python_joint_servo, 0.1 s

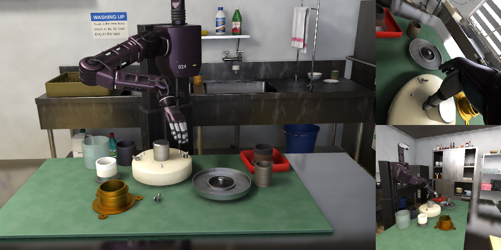R joints 58 71 -87 136 26 -69 80, 398 -211 154, 0 0 -100, 100 -3 0, 81, tips 13 -10 104, 18 88 104, 3 89 105, -11 89 102, -24 87 86. Torso joints 750. Base. Camera 1441 -785 601, -82 48 -32, 51 86 -2
arm.servo_j([1.013, 1.233, -1.513, 2.371, 0.457, -1.204, 1.390])
arm.gripper.move(0.081)
arm.move_thumb(0.013, -0.010, 0.104)
arm.move_index(0.018, 0.088, 0.104)
arm.move_middle(0.003, 0.089, 0.105)
arm.move_ring(-0.011, 0.089, 0.102)
arm.move_little(-0.024, 0.087, 0.086)
torso.move(0.750)
base.move(0.000, 0.000, 0.000)

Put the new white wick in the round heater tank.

arm.servo_j([0.960, 1.406, -1.501, 2.396, 0.431, -1.135, 1.456])
arm.move_thumb(0.013, -0.010, 0.103)
arm.move_index(0.018, 0.088, 0.105)
arm.move_middle(0.003, 0.089, 0.106)
